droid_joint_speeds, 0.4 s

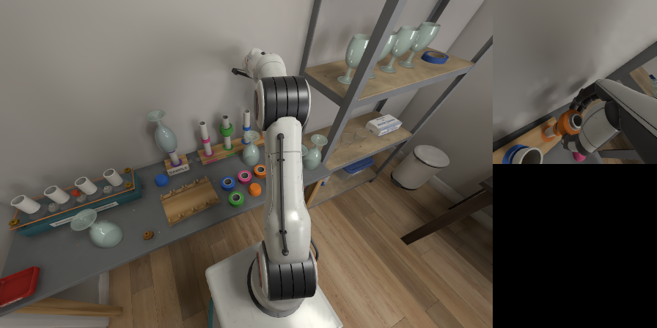R joints 21 36 72 -47 58 39, 730 -338 207, -5 -1 -100, 49 -87 -2, 59, tips 21 24 177, 34 104 178, 9 105 178, -14 61 79, -31 60 72. Torso joints 460. Base. Camera 12 122 763, 58 -28 -76, -44 -90 0

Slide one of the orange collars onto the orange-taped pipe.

[0.00, 0.06, 0.12, -0.04, -0.18, 0.19, 0.68, 0.000, 0.000, 0.000, 0.000, 0.000, 0.000, 0.000, 0.000, 0.000, 0.000, 0.000, 0.000, 0.000, 0.000, 0.000, 0.000, 0.000, 0.000, 0.000]
